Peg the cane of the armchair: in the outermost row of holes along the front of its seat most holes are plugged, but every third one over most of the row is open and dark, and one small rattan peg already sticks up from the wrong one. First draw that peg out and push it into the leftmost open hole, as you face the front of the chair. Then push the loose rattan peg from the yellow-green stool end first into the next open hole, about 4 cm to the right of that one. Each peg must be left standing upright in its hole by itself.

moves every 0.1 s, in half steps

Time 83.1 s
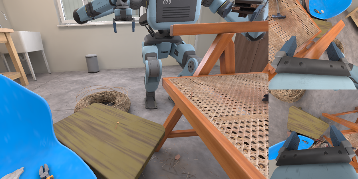C523 R491493453500600500600500506094e410461510 L616483402428551453435474571094e714503486

hold
R502502494502504498500
R507506482502510496494
R514512469504518492500
R519516457509524489496
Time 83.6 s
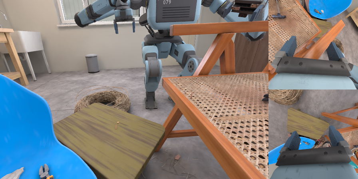C523 R494495448505600503600496495084e412467507 L615483402428551453435474571094e714503486

R521520449511528487500
R522520443509532485496e524534465
R522520443509532485500e520520465
R524518443509532485496e524530467
R524520443509532485500
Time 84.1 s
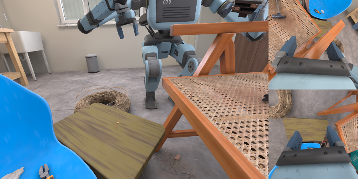C523 R500500433521597509592483465076e420478497 L615483402428551453435474571094e714503486

R524520443509532485496
R524518443509532487500
R524520443509532487496
R522520443509532485500
R522518441509530485496
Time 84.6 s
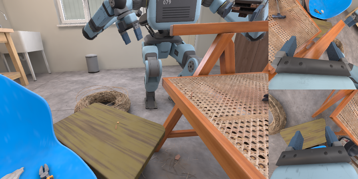C523 R506505417537592509574476438064e429489490 L615483402428551453435474571094e714503486

R524518441509530485500
R524520441509532485496
R522520443509532487500
R522518441509532487496
R524518441509532485500
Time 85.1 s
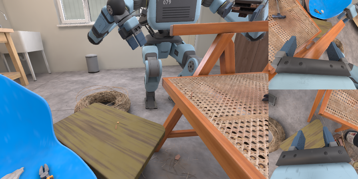C523 R512511401552585504549474417056e439497483 L615483402428551453435474571094e714503486

R524518441509532485496
R522520441509532487500
R522520441509532487495
R522518441509532485500
R522518439509532485496
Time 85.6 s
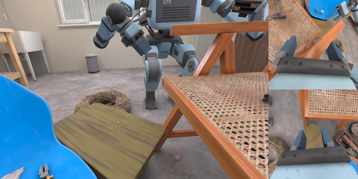C523 R518516384563577494518478404043e449503477 L615483402428551453435474571094e714503486

R522518439509532485500
R522518441509532487496
R522518441511532487500
R520518439509532485496
R520518439509532485500
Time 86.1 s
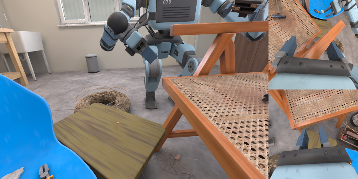C523 R524521367570569481486488402035e461508471 L615483402428551453435474571094e714503486

R520518441509532487497
R520518441509532487500
R518518443509530487500
R515514455507526488500
R510510469504518492500
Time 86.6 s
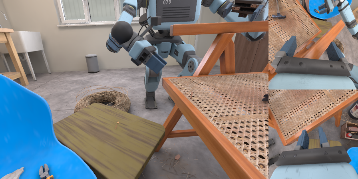C523 R528525353572562468460499409032e472509465 L615483402428551453435474571094e714503486

R505504482502510496500
R502502492500504500497
R500500498500502500497
R500500500500500500500
hold
hold
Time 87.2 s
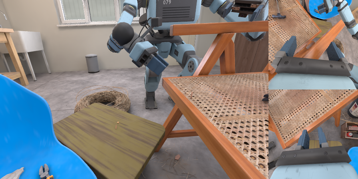C523 R529526351571562466457501410029e474510464 L615483402428551453435474571094e714503486

R512506493500502502500
R527512482502504506500
R546520471503508508500
R556526463505510510497
R561530462505510510500
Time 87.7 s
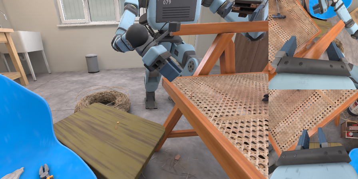C523 R540531344565567464452500412027e482508458 L615483402428551453435474571094e714503486

R554528465505510510500
R542528473504508506500
R529526482502504504500
R521526487
R519526489
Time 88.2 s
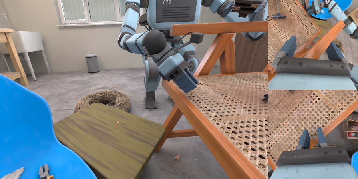C523 R549538338560571463448500415026e493505452 L616483402428551453435474571094e714503486

R515526491
R512522493
R506512496
hold
hold
R500500500500500500490
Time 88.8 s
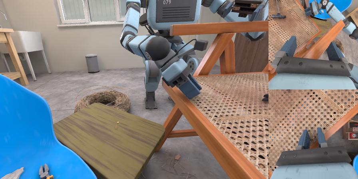C523 R551542337560571463448500415026e497504450 L615483402428551453435474571094e714503486

R498500500500500500481
hold
hold
R500500500500500500497
hold
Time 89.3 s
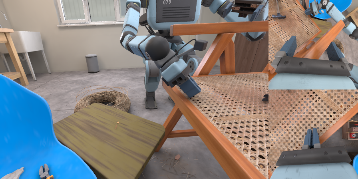C523 R551542337560571463448500415003e497504450 L615483402428551453435474571094e714503486

R500500500500500500504
R500500500500500500495
R500492500
R500480500
R500468500
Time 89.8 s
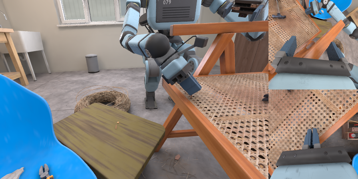C523 R551539337560571463448500415003e496504450 L615483402428551453435474572094e714503486

R499466508e480498503
R498476536
R496490564
R495498582
R494500590
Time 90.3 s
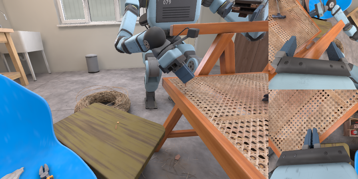C523 R550535352560571463447500415003e487510459 L616483402428551453435474571094e714503486

R494500590
R495502582e454528559
R496508564
R497516542
R499522520
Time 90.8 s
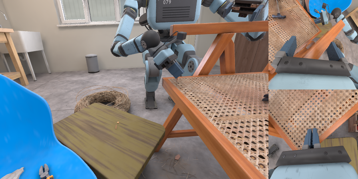C523 R549537369560571463448500415003e477518474 L615483402428551453435474572094e714503486

R500522506
R500514500
hold
R500500500
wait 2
R500502500
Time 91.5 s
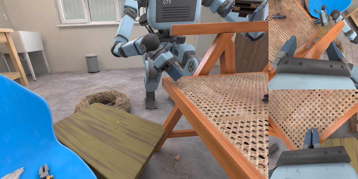C523 R549539369560571463448500415003e477519475 L615483402428551453435474571094e714503486

R500504500
R502508500
R500510500
R500506500
hold
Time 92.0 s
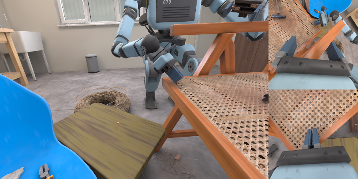C523 R549541369560571463448500415003e478519475 L615483402428551453435474571094e714503486

R500500500
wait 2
R500504500
R500508500
R500508500
R500504500500500500519
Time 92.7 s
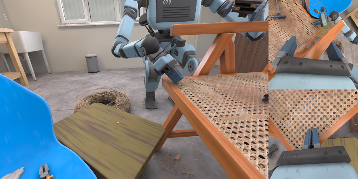C523 R549542369560571463448500415003e478519476 L615483402428551453435474571094e714503486

hold
hold
hold
R500500500
hold
hold
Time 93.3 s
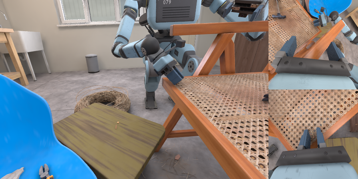C523 R549543369560571463448500415022e478519476 L615483402428551453435474571094e714503486

R488490507
R473480516500502500503
R460480524502506500500
R450486529504512502500
R432494536506520504500e447500545
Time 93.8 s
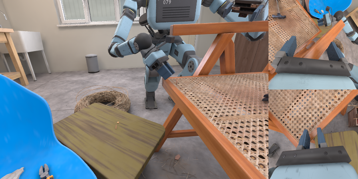C523 R539538375557572460442501419025e471520481 L616483402428551453435474572094e714503486

R417504541508526504500
R412522533508530504500
R415542521510532505504e484518557
R419558509510534505500e531538556
R424570501510534507503e567550552 L500500500
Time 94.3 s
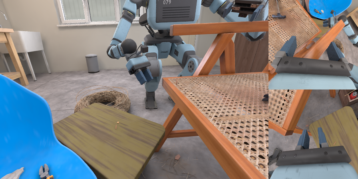C523 R516548381540578452420504440032e465524496 L615483402428551453435474572094e714503486

R426574499510534507500e583550545
R424574499510536507500e592544534
R424576499510536507500e591534524
R426578499510534507505e561520512
R428576499510534507500e528508504
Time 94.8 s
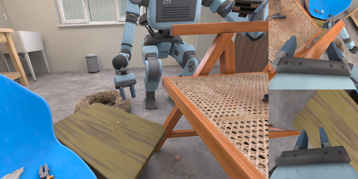C523 R495569381520584450405504469037e485534505 L616483402428551453435474571094e714503486

R426572499510534507500e512502497
R430568500508534506500e508500493
R436562500508530506503
R452548499506522504500
R468532500504516504500
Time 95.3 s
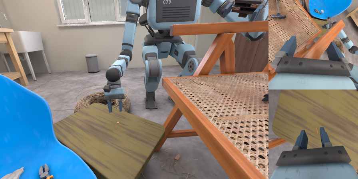C523 R478585381503588453400501495040e488534503 L616483402428551453435474571094e714503486

R484516501
hold
hold
hold
R500508498506500500500
R500518496514500501496e516496473
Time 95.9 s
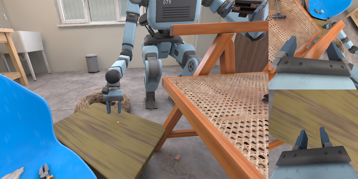C523 R477587381501589454400500497040e488534501 L616483402428551453435474571094e714503486

R500530496522498501500e529492456
R502538496528498500493e532488444
R500542494532500502500e530480432
R502542494534498502497e527474426
R502540494534498502500
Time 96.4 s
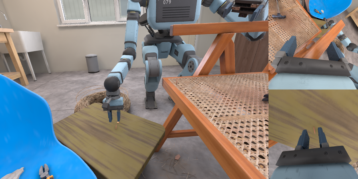C523 R477597380501598479400500496030e496529485 L616483402428551453435474571094e714503486

R502538494532498502500
R498532496524498502500
R500526498516500501500
R500522500510500501500
R500520500
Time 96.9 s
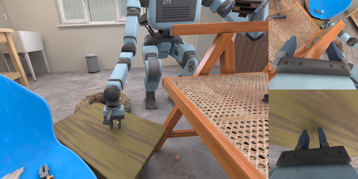C523 R477606379500600500400500494030e495520470 L616483402428551453435474571094e714503486

R500518500
R500516500
R498510500
hold
hold
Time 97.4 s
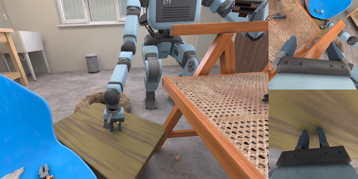C523 R477609379500600500400500494030e495519467 L616483402428551453435474571094e714503486

hold
R500502500
R500504500
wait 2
R500504500500500500471
hold
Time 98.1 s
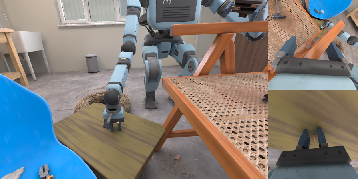C523 R477609379500600500400500495015e495519467 L616483402428551453435474572094e714503486

hold
hold
R502494500
R502476500498498498500
R506456496492494494500
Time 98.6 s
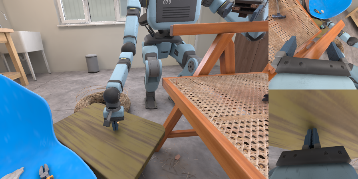C523 R477605379501600498400501493003e495520469 L616483402428551453435474572094e714503486

R514446495489490489500
R527446490485486485500
R535448486481482481500
R539450484477480479500
R541450485477480479500
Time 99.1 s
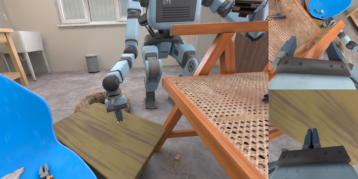C523 R485591376518597483404514477003e498526479 L616483402428551453435474572094e714503486

R541452485477480479500
R541450485477480479500
R539450486477482479500
R539450486477482479500e503506510
R541450485477480479500
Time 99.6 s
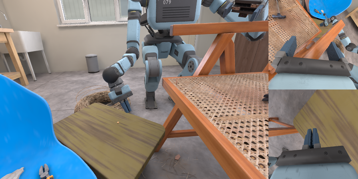C523 R496577372541585468414525456003e501529483 L616483402428551453435474572094e714503486

R541448485477480479500
R541448487477480479500
R539448488477480479500
R539448486477480479500
R539448486477482477500
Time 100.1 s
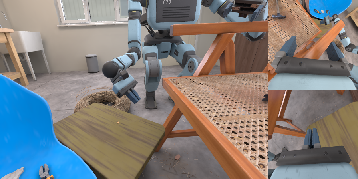C523 R508562368563567461430528435003e504529483 L616483402428551453435474571094e714503486

R539448488479482479500
R539446488479480479500
R541446489477480479500
R539448488477480479500
R539448488477480479500e501492484
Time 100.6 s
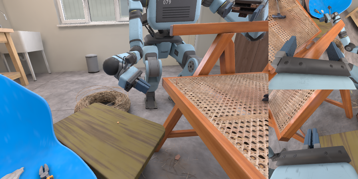C523 R518548364582544463449525417003e507527479 L616483402428551453435474571094e714503486

R539446490477482479500e489492485
R539448490477482479500e495490482
R539448490477480479500
R547456491477480479500e510486475
R557466492477480479500e504486476
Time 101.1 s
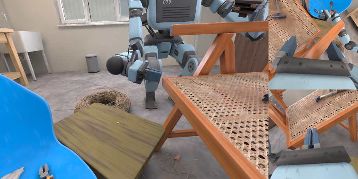C523 R530534362594519472470513406003e508524473 L616483402428551453435474571094e714503486

R567478490479480479500e514482473
R575490491479482481500
R571500492481486483500
R552512495487490487500
R530520498492494494500
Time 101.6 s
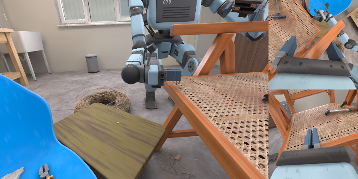C523 R547534360599500484484501401003e514519466 L615483402428551453435474571094e714503486

R512524499 L500500500
R502522500
hold
hold
R500500500
hold
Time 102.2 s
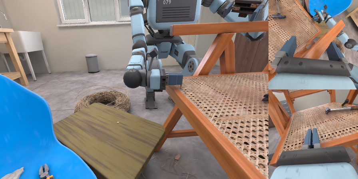C523 R548537360599500484484500401003e514518464 L615483402428551453435474571094e714503486

R500502498
R498504498
R498506498
R498508500
R500508500
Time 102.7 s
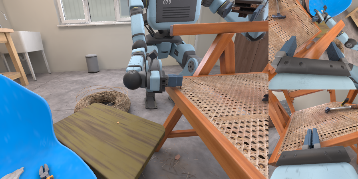C523 R548539359599500484484500401003e513517464 L615483402428551453435474571094e714503486

R500506500
hold
hold
R500502500
R500504500
R500504500
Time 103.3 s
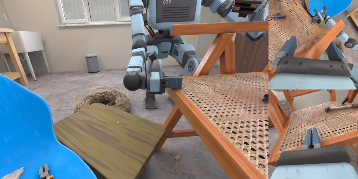C523 R548540359599500484484500401003e513517463 L615483402428551453435474571094e714503486

R500504500500498500519
hold
R500500500500500500500
R500500500
hold
hold
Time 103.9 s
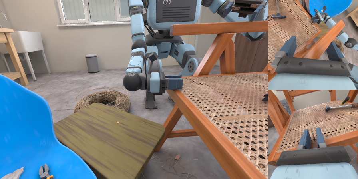C523 R548540359599500485485500401022e513517463 L615483402428551453435474571094e714503486

R482496503
R464492506500500502506
R451486507502500506500
R447480507503500514516
R441472508502500524500
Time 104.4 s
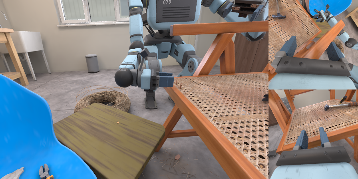C523 R538537361599506485485500401037e508519465 L616483402428551453435474571094e714503486

R437466508504500530509
R435464508504500534500
R439468508504498532503
R453474507504498524500
R468482504503500516500
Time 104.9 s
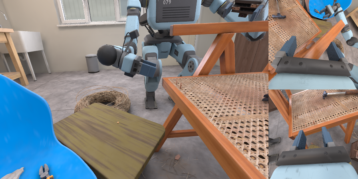C523 R522529363593534486485500401049e496519468 L616483402428551453435474572094e714503486

R484492503501500508500
hold
hold
hold
hold
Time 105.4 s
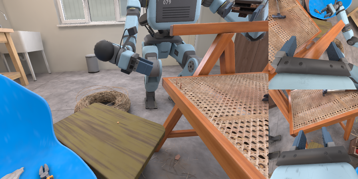C523 R520528363592537486485500401049e495519468 L615483402428551453435474572094e714503486

hold
hold
hold
hold
hold
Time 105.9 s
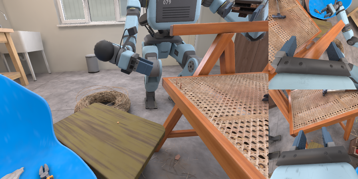C523 R520528363592537486485500401049e495519468 L615483402428551453435474572094e714503486

done
